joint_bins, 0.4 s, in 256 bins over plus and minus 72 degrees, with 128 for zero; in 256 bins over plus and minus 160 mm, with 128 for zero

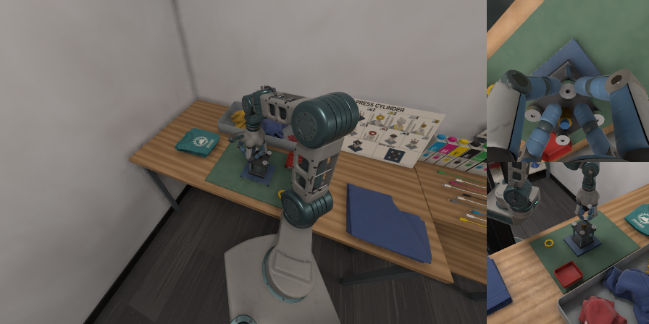R joints 28 -45 5 112 0 62 44, 522 18 172, 0 0 -100, 89 -46 0, 30, tips 0 -25 158, 25 0 157, 0 25 158, -25 0 158. Torso joints 585. Base. Camera 16 149 733, 64 -12 -76, -18 -98 0

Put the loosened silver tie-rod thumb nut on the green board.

122 136 126 130 128 128 205 49 128 128 128 128 128 128 128 128 128 128 128 128 128 128 128 128
